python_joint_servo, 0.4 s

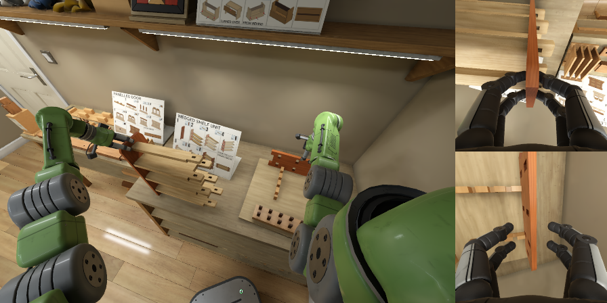R joints 42 19 64 11 30 -96 28, 526 -591 993, 19 -15 -97, 74 -63 24, 56, tips 19 -36 147, 18 36 146, -18 36 146, -18 -36 146. L joints 15 54 30 14 66 -107 -104, 742 230 1110, 28 -48 -83, 61 76 -23, 9, tips 18 13 145, 18 -12 145, -18 -13 146, -18 12 146. Torso joints 806. Base. Head -18 48. Camera 102 -27 1652, 64 -21 -74, -31 -95 0
right.servo_j([0.724, 0.338, 1.120, 0.186, 0.519, -1.675, 0.484])
right.gripper.move(0.056)
right.move_thumb(0.019, -0.036, 0.147)
right.move_index(0.018, 0.036, 0.146)
right.move_middle(-0.018, 0.036, 0.146)
right.move_ring(-0.018, -0.036, 0.146)
left.servo_j([0.253, 0.937, 0.528, 0.247, 1.155, -1.868, -1.815])
left.gripper.move(0.009)
left.move_thumb(0.018, 0.013, 0.145)
left.move_index(0.018, -0.012, 0.145)
left.move_middle(-0.018, -0.013, 0.146)
left.move_ring(-0.018, 0.012, 0.146)
torso.move(0.806)
base.move(0.000, 0.000, 0.000)
head.move(-0.315, 0.836)

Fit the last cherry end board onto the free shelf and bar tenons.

right.servo_j([0.720, 0.346, 1.113, 0.184, 0.515, -1.675, 0.489])
right.move_index(0.018, 0.036, 0.147)
left.servo_j([0.281, 1.041, 0.363, 0.232, 1.135, -1.823, -1.891])
left.gripper.move(0.000)
left.move_thumb(0.019, -0.013, 0.131)
left.move_index(0.018, 0.025, 0.121)
left.move_middle(-0.018, 0.025, 0.121)
left.move_ring(-0.018, -0.025, 0.122)
torso.move(0.805)
base.move(-0.002, -0.020, 0.002)
